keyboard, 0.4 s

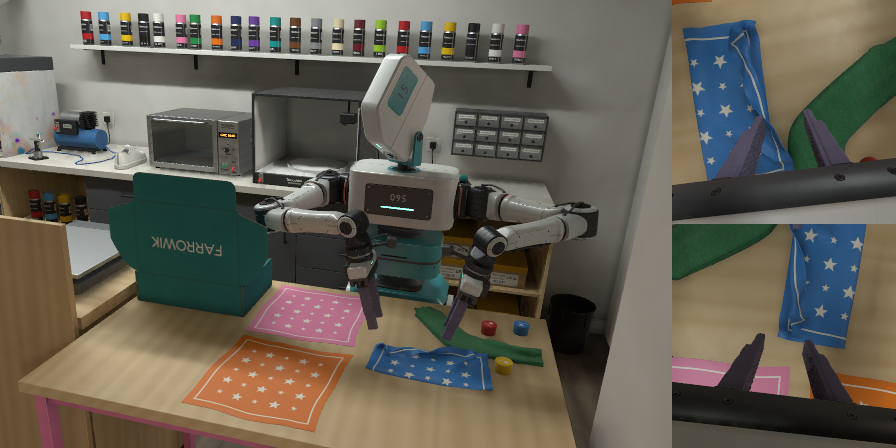R 126 667 1245, 26 96 -7, -26 0 -97, 55. L 316 683 1233, -27 96 7, 27 1 96, 55. Base. Camera 747, 1 32 95, 100 -4 0

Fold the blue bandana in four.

L> d26 r7 s33
